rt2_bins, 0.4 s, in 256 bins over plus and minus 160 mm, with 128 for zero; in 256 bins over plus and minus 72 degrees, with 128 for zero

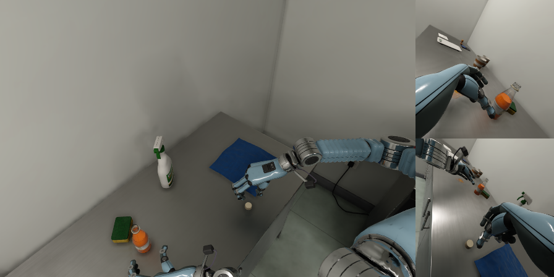R 422 205 93, 0 0 -100, 17 98 0, 45, tips 16 59 127, 26 120 127, 7 120 127, -9 63 71, -20 61 63. L 309 576 77, 92 22 -33, 24 -97 0, 80, tips 16 -41 127, 25 -137 127, 6 -137 127, -11 -138 122, -28 -141 106. Camera -20 458 873, 69 -16 -71, -26 -96 -3

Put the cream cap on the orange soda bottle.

0 128 128 125 128 128 128 149 128 129 128 128 128 128 128 128 128 128 128 128 128 128 128 132 129 125 128 128 129 66 128 128 128 128 128 128 128 129 128 128 128 128 128 128 128
